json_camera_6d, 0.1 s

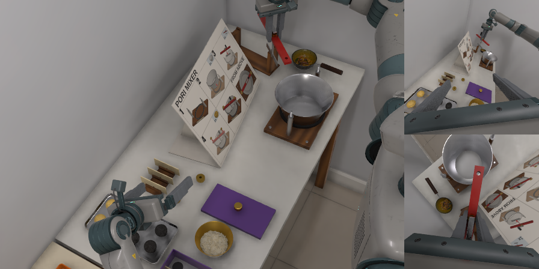R 246 -337 1794, 5 59 80, -96 25 -13, 24. L -95 129 1316, 37 -31 87, 89 -16 -44, 128. Base. Camera 1448, -5 -61 -79
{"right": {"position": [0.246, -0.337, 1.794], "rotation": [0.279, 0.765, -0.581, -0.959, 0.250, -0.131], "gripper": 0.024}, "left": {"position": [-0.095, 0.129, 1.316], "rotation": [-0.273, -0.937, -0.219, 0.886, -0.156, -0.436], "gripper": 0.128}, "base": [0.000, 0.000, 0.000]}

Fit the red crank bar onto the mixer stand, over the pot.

{"right": {"position": [0.273, -0.296, 1.761], "rotation": [0.064, 0.795, -0.603, -0.997, 0.077, -0.005], "gripper": 0.000}, "left": {"position": [-0.095, 0.129, 1.316], "rotation": [-0.273, -0.937, -0.219, 0.886, -0.157, -0.436], "gripper": 0.128}, "base": [0.000, 0.000, 0.000]}
